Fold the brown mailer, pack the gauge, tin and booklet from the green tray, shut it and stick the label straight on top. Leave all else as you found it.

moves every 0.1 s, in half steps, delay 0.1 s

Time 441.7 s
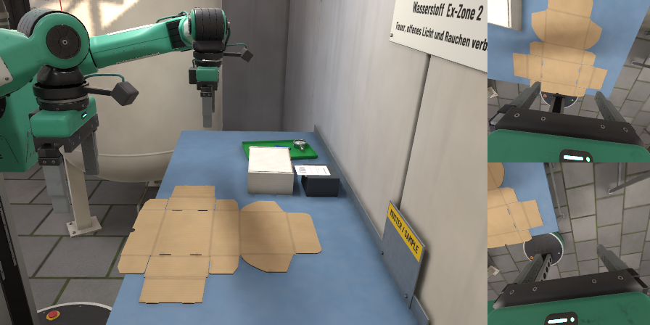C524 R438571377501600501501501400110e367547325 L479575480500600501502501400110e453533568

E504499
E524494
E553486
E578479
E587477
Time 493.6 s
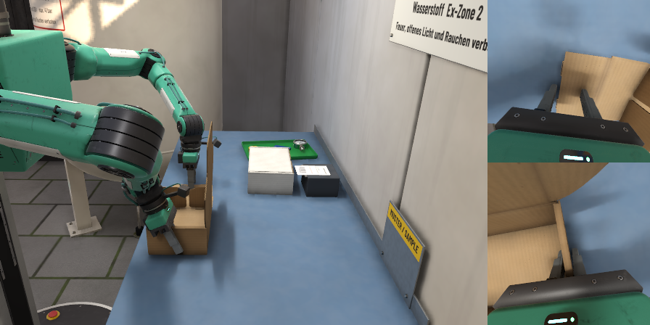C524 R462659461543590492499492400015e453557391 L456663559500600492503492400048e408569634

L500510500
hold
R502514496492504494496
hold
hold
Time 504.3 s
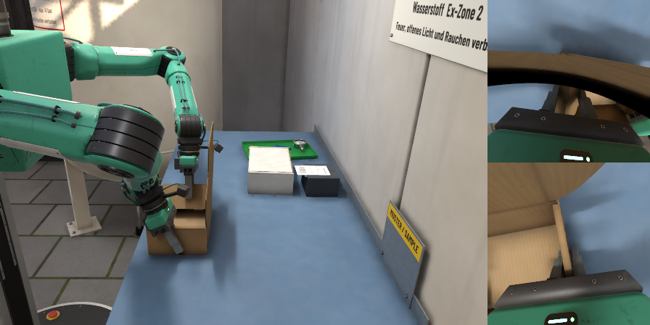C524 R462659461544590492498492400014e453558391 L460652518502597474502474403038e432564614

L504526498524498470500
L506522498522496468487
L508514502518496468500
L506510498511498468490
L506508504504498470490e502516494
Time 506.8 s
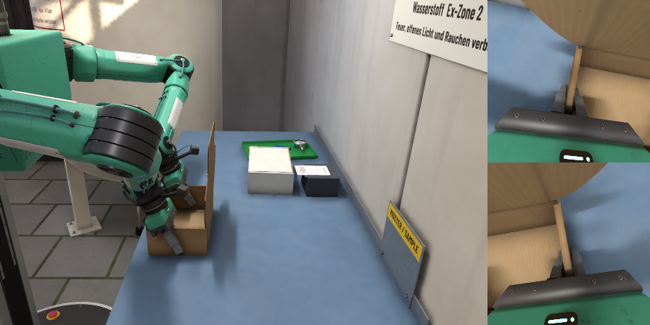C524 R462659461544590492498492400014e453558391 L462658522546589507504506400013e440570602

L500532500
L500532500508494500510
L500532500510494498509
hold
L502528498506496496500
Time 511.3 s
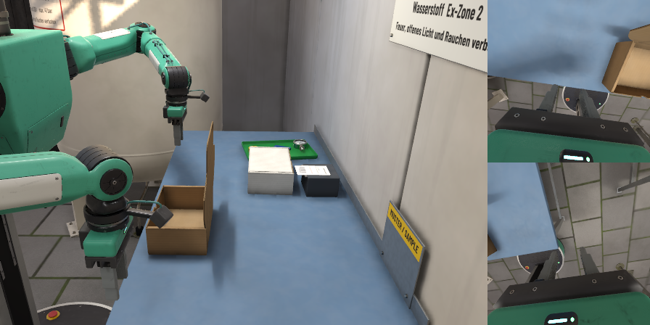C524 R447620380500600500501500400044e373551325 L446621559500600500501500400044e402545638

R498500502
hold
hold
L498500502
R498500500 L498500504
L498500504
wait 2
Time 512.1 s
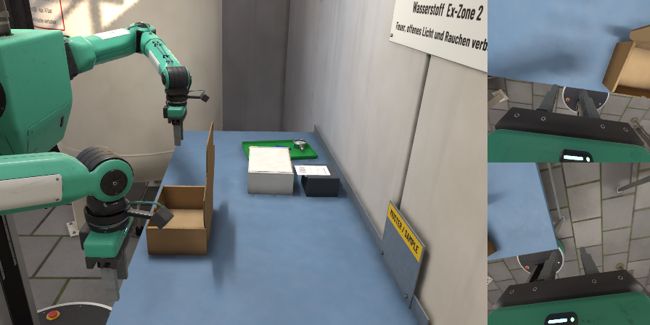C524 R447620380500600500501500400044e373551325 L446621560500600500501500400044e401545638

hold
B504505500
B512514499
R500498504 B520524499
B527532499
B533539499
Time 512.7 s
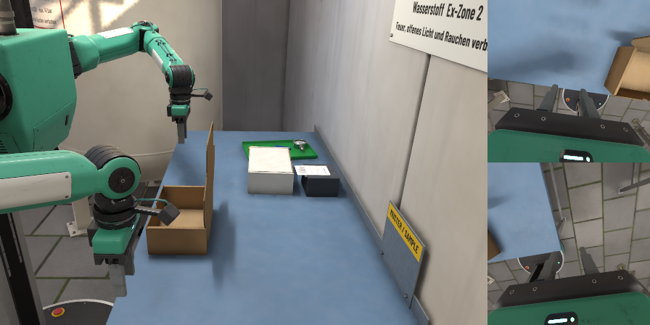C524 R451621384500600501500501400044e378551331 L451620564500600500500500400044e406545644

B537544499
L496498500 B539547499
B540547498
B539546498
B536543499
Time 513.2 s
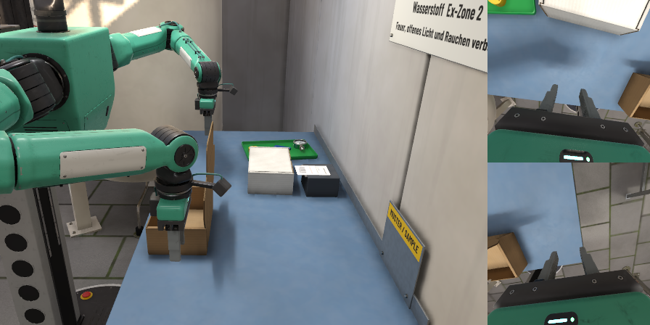C524 R471620409500600500500500400044e397551355 L471621589500600500500500400044e427545668

B531538499
B525530499
B518521500
B510512500
hold
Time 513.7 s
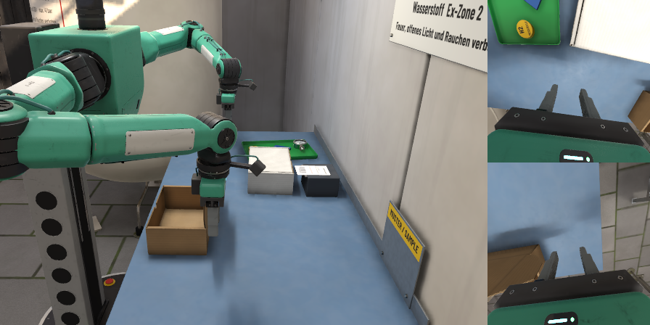C524 R486620428500600500500500400044e411551374 L487621608500600500500500400044e443545687

hold
hold
hold
hold
hold
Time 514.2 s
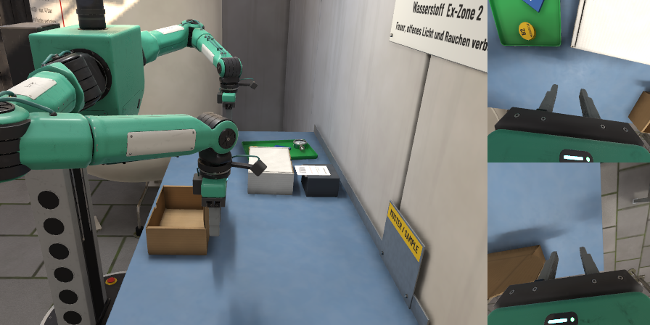C524 R486620428500600500499500400044e412551375 L488621608500600500500500400044e444545688

hold
hold
hold
hold
R500498500508522484500 L524506516
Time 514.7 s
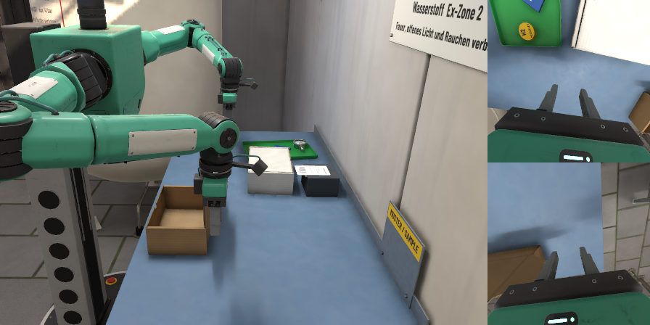C524 R487620428500600500499500400044e412551375 L488621608500600500500500400044e444545688

R502498500520546466500 L552514532
R502496498534560456500 L568518540
R504496498546564450500 L576518546500498500540
R504496498556564450500e356562521 L582522548502486498540e524502490
R504496500564562454500 L584522550504472496540e528500484
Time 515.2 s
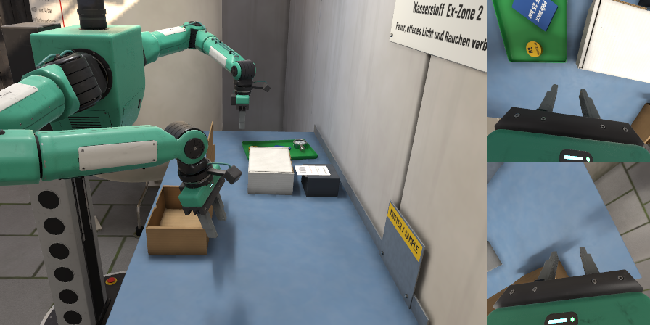C524 R488620428534593517464529412044e388560374 L502625617499600500500500400052e446547687

R504496500568558456500e380554541 L584522550504454496519e530502480
R504496498572554456500 L584522550506442494500
R504496498576550458500e414560550 L584522550506436494500
R504496496574544462500e432574552 L580520546506436494500
R502496494554530474500e454578550 L558514532504454494500
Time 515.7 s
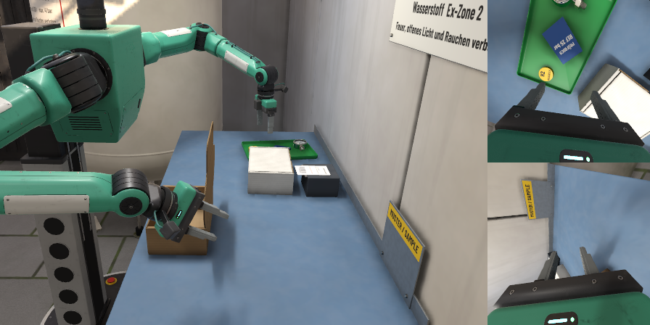C524 R489620427580550534456587477044e356576386 L526631630502600504543503410093e454548682

R502498496534516484500 L534508520504472496500
R500498500526508488500e480576548 L522504514502480496500
R500498500524506490500 L522504514502482498500
R500496498524506490500e486590566 L522506514502482498500
R500496498524506490500e490620600 L522506514502482498500
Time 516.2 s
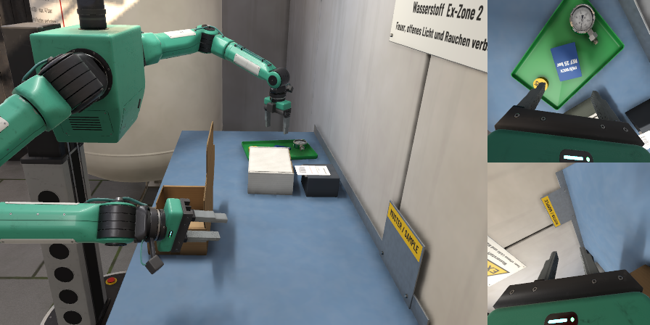C524 R490620426592522533471594517044e347598400 L537634637503600508568504427093e460550678

R500496498526506492500 L522504514502480498500
R506498498544502506500 L540508530504466496500
R514500494566494522500 L564514548506448496500
R518500492570490540500e538450424 L572516556506440496500e546514458
R518500492562488556500 L568514558506440494500e544514458
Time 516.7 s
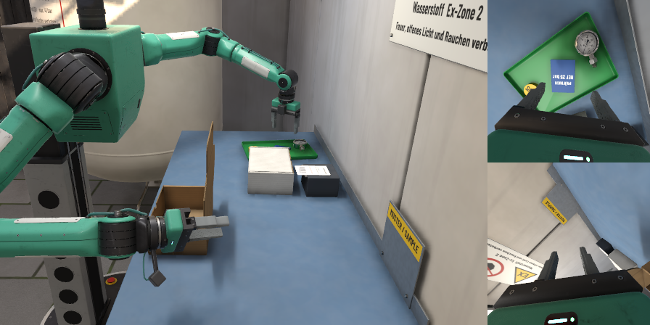C524 R492619426592511538469579552044e348614412 L547637644502599511587504451093e466552673

R512500498550486550500 L550512550506450494500e534514464
R506500500538490528500 L528512532504468496500
R502496500532492512500e522568532 L518512520502480496500
R502496500532492506500e524610566 L514512518502482496500
R504500502532492506500e532592558 L514514516502482498500
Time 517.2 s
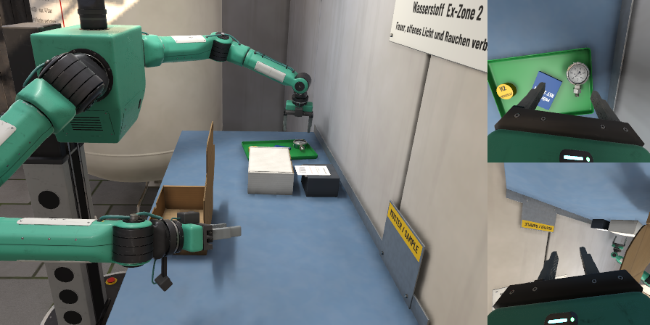C524 R495619425581520555441534574044e357606399 L560641655500599516599502488093e474556664

R506500502530492508500e534568544 L516514516502482498500
R506500500534488510500e544564542 L516516516502482498500
R504498498538482510500e556562540 L514518518502480498500
R502498500526484506500e544540526 L510512514502486498500
hold
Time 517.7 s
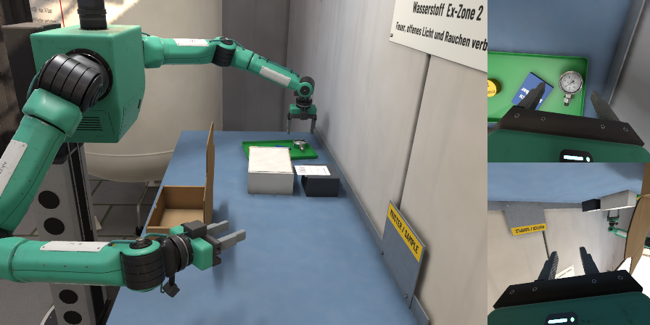C524 R497619425572506569431504572044e368627413 L565645660499599517600500507093e478560659

hold
R496496500500500500500 L496496500500500500500
hold
L498500500
hold
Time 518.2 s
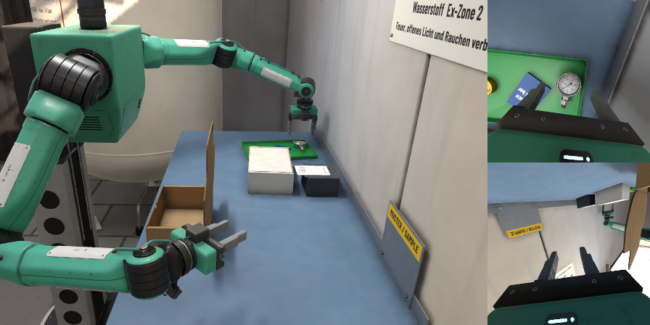C524 R497619425570504571429500570044e370628414 L565646661498598517600500509093e479561658

L498510502
L498536508
L500554508
L500548504
L498530502
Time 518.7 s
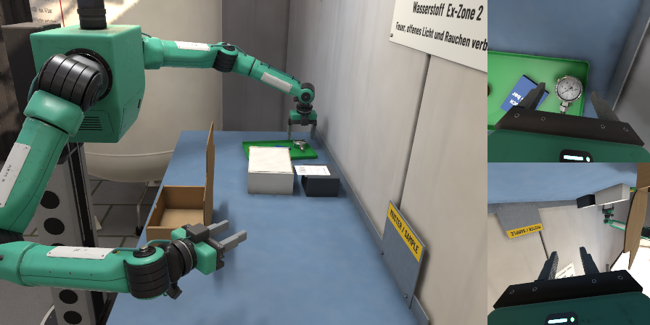C524 R497619425570504571429500570044e370628414 L566653662498598517600500509093e480566656

L496516500
L496508500
hold
L500498500
L500498500500500500466
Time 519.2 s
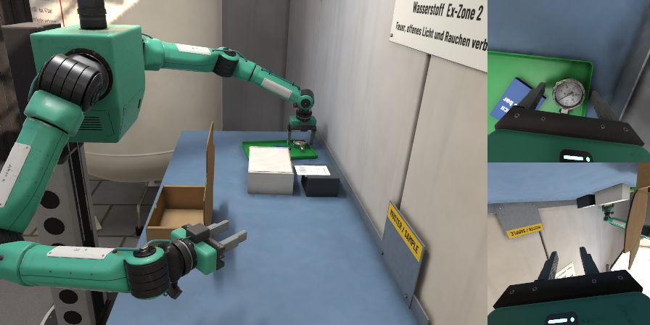C524 R497619425570504571429500570044e370628414 L566659662498598517600500509093e480569654

L498498500
hold
hold
hold
hold
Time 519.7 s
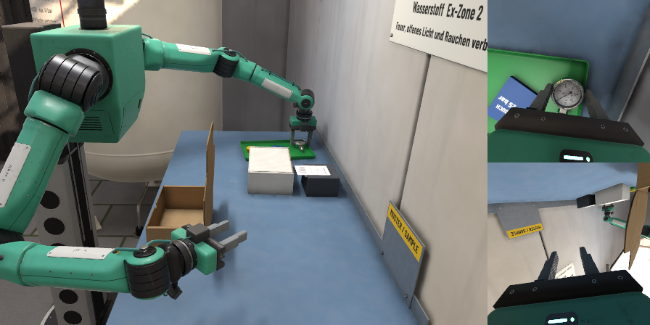C524 R497619425570504571429500570044e370628414 L566659662498598517600500509065e480569654

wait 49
L496496502
hold
hold
hold
hold
hold
hold
hold
hold
hold
hold
L498486500500500500506
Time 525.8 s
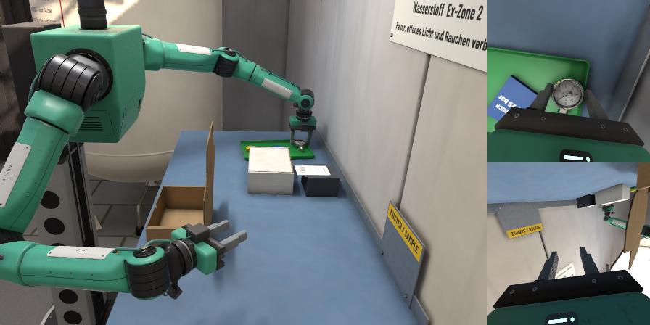C524 R497619425570504571429500570044e370628414 L566659662498598517600500509065e480569654

L498472498
L494444496
L484420492500504500500e484446532
L460408476498518498500e466426556
L430412456498532500500e442430574
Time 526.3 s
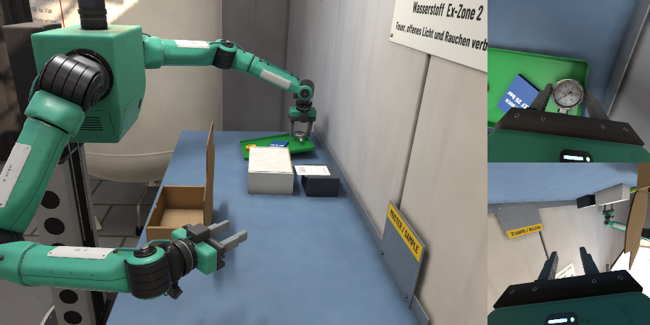C524 R497619425570504571429500570044e370629414 L564646661499598518600500507066e478562659

Re504498500 L406434442500542500500e434448572
L396462434500546500500e434466562
L392482430498548502506e438480552
L392488427498548502500e446488542
L390492427500546502500e450492536
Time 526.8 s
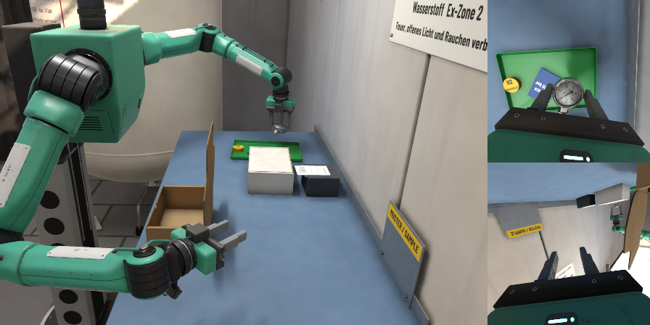C524 R497619425570504571429500570044e370629414 L538634644507598516594499466064e460548677

L388492427500546502500e458494528
L390492427500546502500e460498526
L392492427498546502500e470500518
L396494424498546502500e484500508
L402496416500546502500e502498500
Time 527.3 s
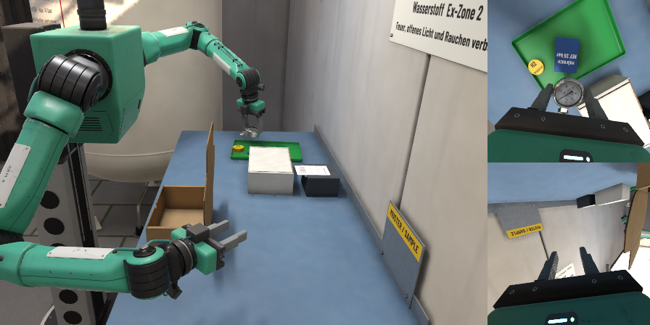C524 R497619425570504571429500570044e370629414 L509632624513598512571500429063e448547685

L414500402500548502500e530502482
L429500392498548500500e554496464
L435500388498546500500
L435500386500546502500
L435500388500546502500
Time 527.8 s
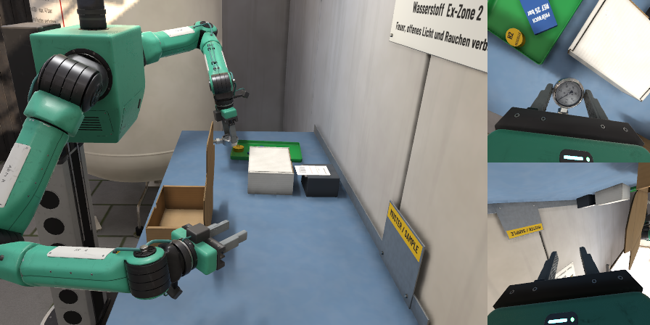C524 R497619425570504571429500570044e370629414 L488632596517598506533500406063e457546679

L437500388498544500500e588506416
L437500388498536500500e592504398
L437498388498526500500e591512380
L439496388e585518368
L443496386e575526352
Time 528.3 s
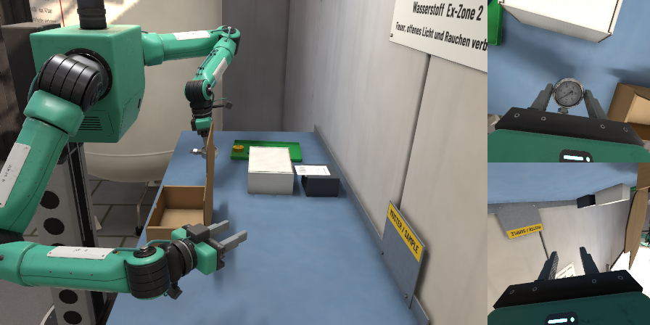C524 R497619425570504571429500570044e370628414 L471633565518598500501500400063e482548653

L445496386500500502500e561530346
L451494386e545524350
L475494384e529514362
L503496380
L527498380
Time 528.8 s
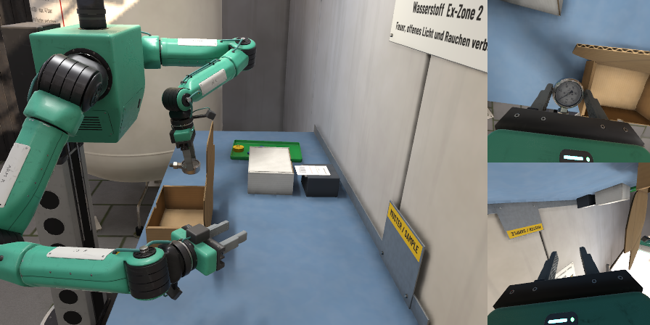C524 R497619425570504571429500570044e370628414 L461632532517598501501501400063e497554612

L539506388
L534540412e496530430
L524576442e494544450
L512590474e492554470
L504586496e492552486
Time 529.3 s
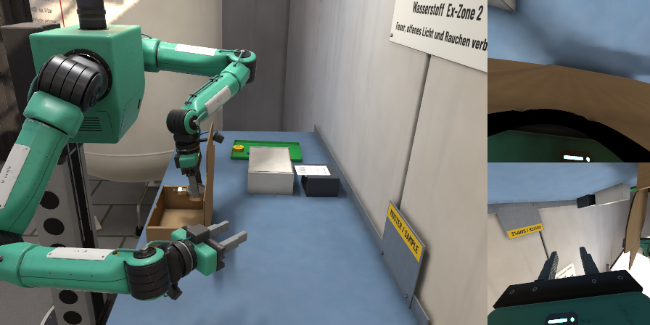C524 R497619425570504571429500570044e370629414 L468643508517599501501501400063e497562589

L500568506
L500546506
L500528504
L498518502
L498508502
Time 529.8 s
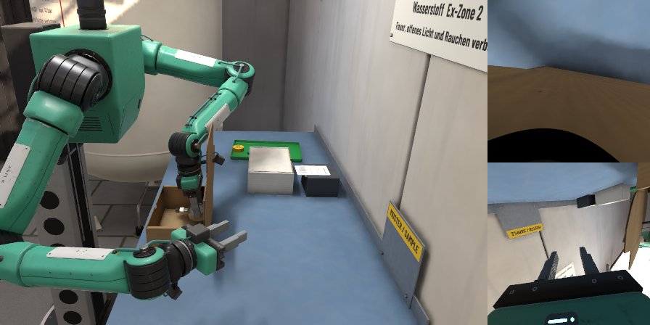C524 R497619425570504571429500570044e370629414 L469658508517598500501500400063e496572587

L500504502500500500510
L500502502500500500508
hold
hold
hold
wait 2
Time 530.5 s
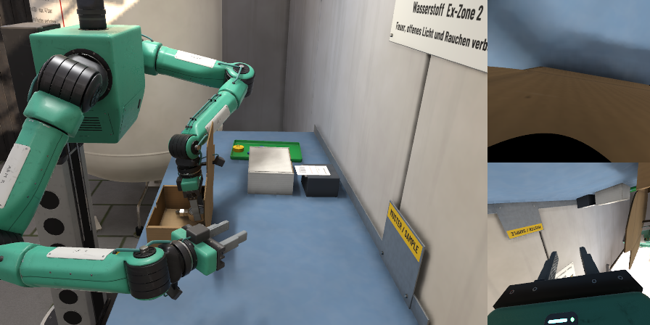C524 R497619425570504571429500570044e370629414 L469659508517598500501500400071e496573587

hold
L498500504
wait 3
L492458502
L486416504e508452502
L478392516e510434510
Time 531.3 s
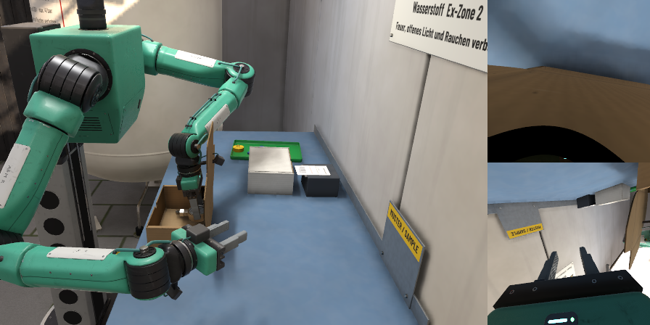C524 R497620425570504571429500570044e370629414 L468656508517598500501500400071e496572587

L472392536e510434528
L470428578e508456562
L471474616500500500507e504476594
L483496634e497484620
L501502636e487482636
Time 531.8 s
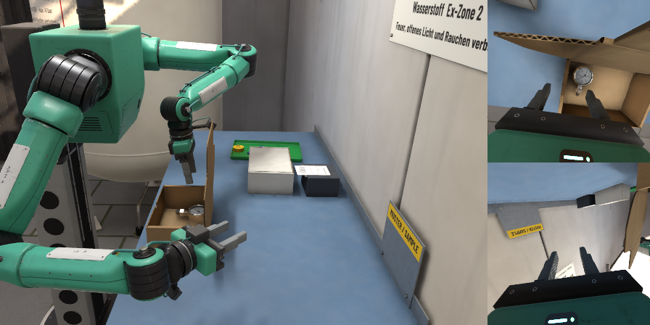C524 R497620425570503571429500570044e370628414 L462635523518598500501500400075e498558601

L523502632502498500500e473480646
L541500630502496500500e457476660
L547502628502494502500e439474660
L551504626500494500500e423474650
L555502624500494500500e409474644
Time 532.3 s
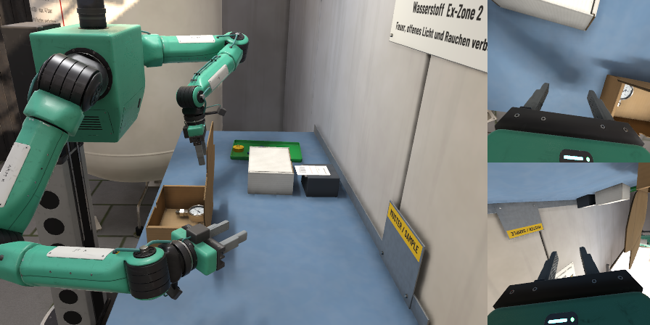C524 R497619425570504571429500570044e370628414 L469635559517599500503500400078e489552642

L559500622502494500500e403474628
L559504620502494500500e399482612
L561504620502494500500e398488598
L561502620502494500500e402492580
L561502618500494500500e404508568
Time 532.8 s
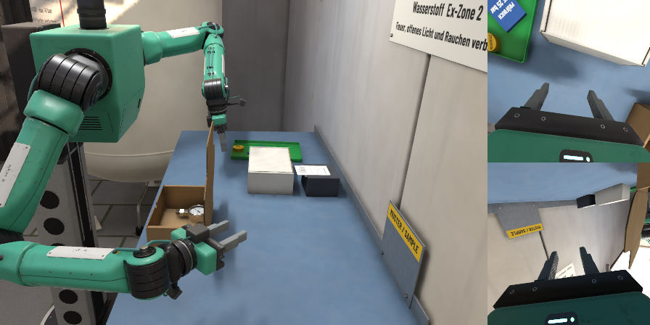C524 R497619425570504571429500570044e370628414 L486636593516599501509500400078e461546676

L561502618500494500500e410524556
L561506622502494500500e424520542
L561512620502496498500e444506528
L561520614502496498500
L552534600502494500500
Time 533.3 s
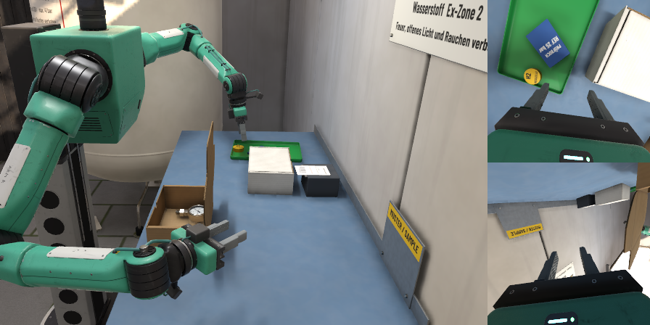C524 R497619425570504571429500570044e370629414 L503638626516599501514499401078e438549690

L544546586
L532540560500496500500
L518530536
L506516516
L502504504502500498500
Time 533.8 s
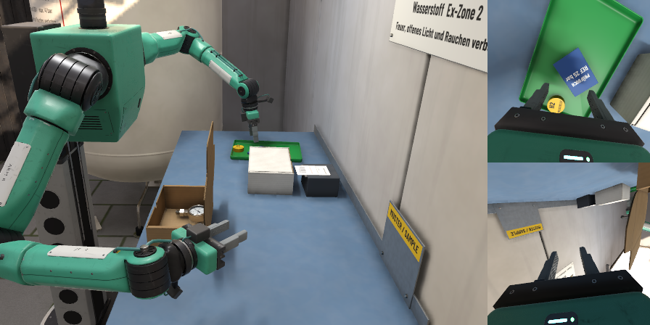C524 R497619425570504571429500570044e370628414 L514648646515599502518499402078e436552691

hold
hold
hold
hold
L498498498
L498498496
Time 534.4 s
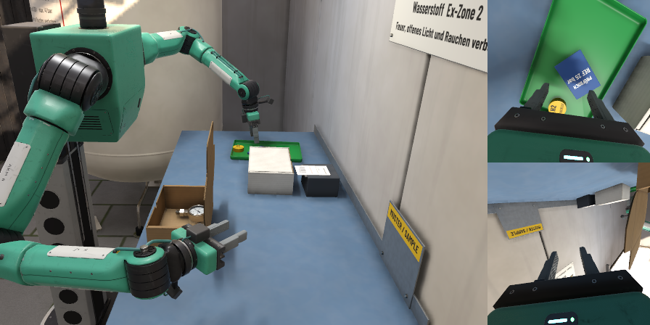C524 R497619425570504571429500570044e370628414 L514649647515599503518500402078e437553691

hold
hold
hold
L470498496500506500500
L442498492500512500500
L424500490500514500500
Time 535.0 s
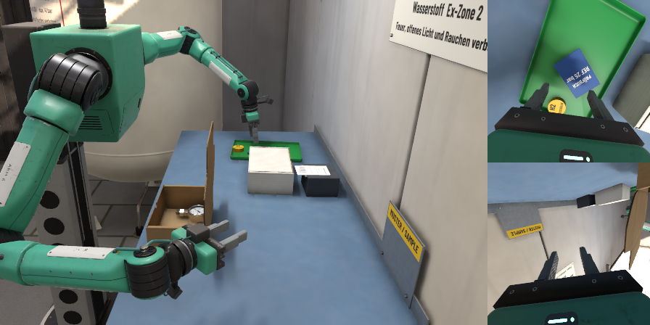C524 R498619425570504571429500570044e370628414 L512649646515599503516500401078e435553692

L416502488500516500500
L412508486500518500500
L418516486500518500500
L440530490500516500500
L464542494498512500500
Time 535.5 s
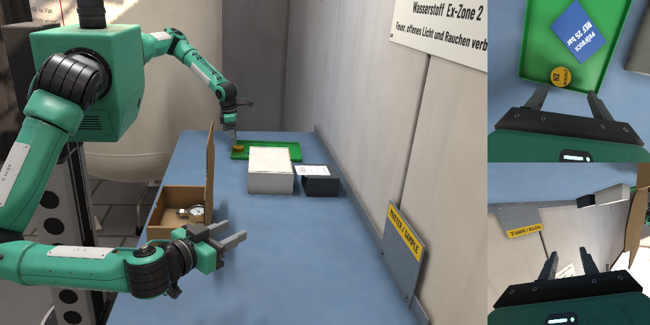C524 R497619425570504571429500570044e370628414 L490651643516599500500500400078e419555697

L484542498498508500500e504514498
L496532498e512516496
L506518498e516510496
L512508498
L516502496500496500500
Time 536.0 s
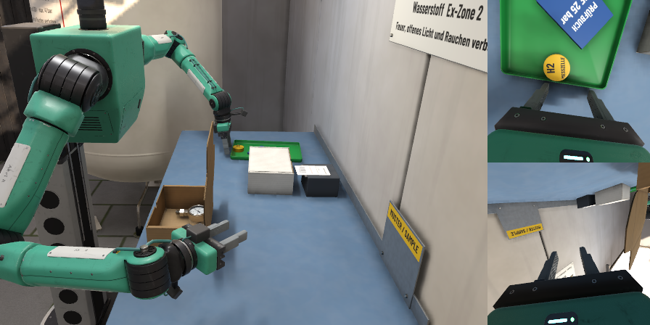C524 R497619425570504571429500570044e370629414 L486661642516599499494500400078e419558697

L524500492500492500500
L532500488500488500500
L536498484500484500500
L538498484502482500500
L538498484500482500500
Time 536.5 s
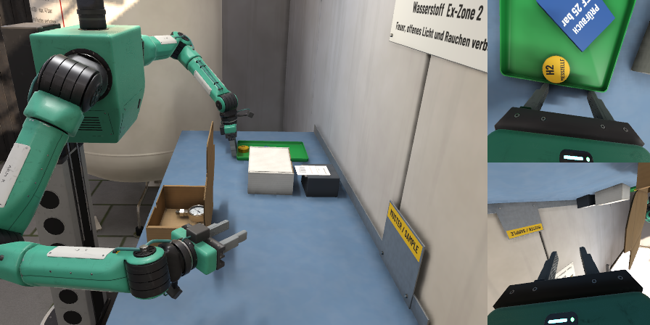C524 R497619425570504571429500570044e370629414 L494661639515599500503500400078e428559694

L534498486500484500500
L526498488500488500500
L518498492500492498500
L508498496500496498500
L498492498
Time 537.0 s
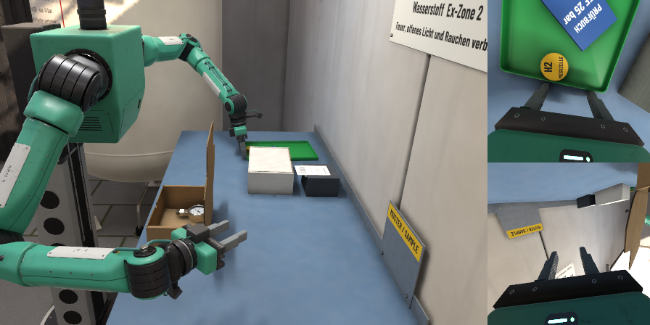C524 R497619425570504571429500570044e370629414 L502661636515599502515500401078e437560691

L492482498
L494460500
L504442506
L524448526
L540464544
